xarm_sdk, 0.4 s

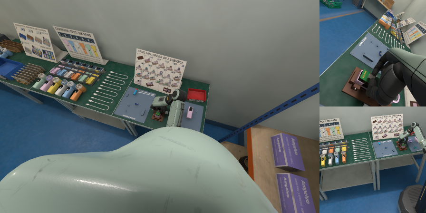R 484 163 864, 0 0 -100, 3 100 0, 1, tips 22 41 128, 24 70 130, 8 54 76, -13 52 67. Base. Head 19 60. Camera 93 21 1649, 47 16 -87, 32 -95 0
arm.set_servo_cartesian([484.1, 163.3, 864.5, 179.7, -0.1, 178.3])
arm.set_gripper_position(9)
arm.move_thumb(22.4, 41.2, 127.9)
arm.move_index(24.4, 69.5, 129.9)
arm.move_middle(8.3, 53.7, 76.0)
arm.move_ring(-13.4, 52.0, 67.3)
base.move(0.0, 0.0, 0.0)
head.move(18.7, 60.0)

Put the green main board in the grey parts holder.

arm.set_servo_cartesian([493.7, 178.3, 879.2, 179.7, -0.2, 178.3])
arm.set_gripper_position(0)
arm.move_thumb(22.7, 45.8, 126.2)
arm.move_index(25.1, 65.2, 127.7)
arm.move_middle(8.2, 53.6, 76.3)
arm.move_ring(-13.4, 51.5, 67.3)
head.move(18.6, 60.0)
